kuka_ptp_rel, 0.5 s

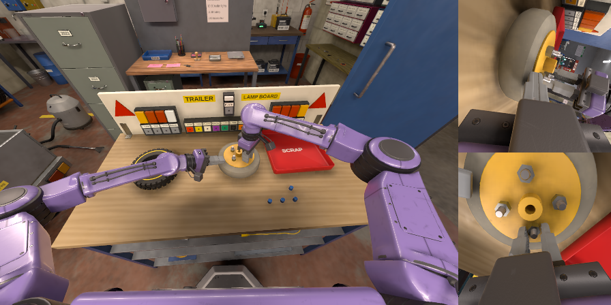R joints 96 27 84 85 -51 -105 37, 544 -85 74, 0 0 -100, 80 -60 0, 22. L joints 80 53 80 109 -49 -12 41, 538 27 67, 38 -85 -36, 14 -33 93, 0. Torso joints 734. Base. Head -1 48. Camera 127 -1 569, 67 -1 -74, -1 -100 0

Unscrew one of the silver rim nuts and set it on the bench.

R: PTP_REL {A1 8.61, A2 -2.86, A3 -11.53, A4 -0.09, A5 4.64, A6 9.60, A7 59.67}
L: PTP_REL {A1 -0.01, A2 -0.05, A3 -0.04, A4 -0.03, A5 -0.04, A6 0.05, A7 -0.01}
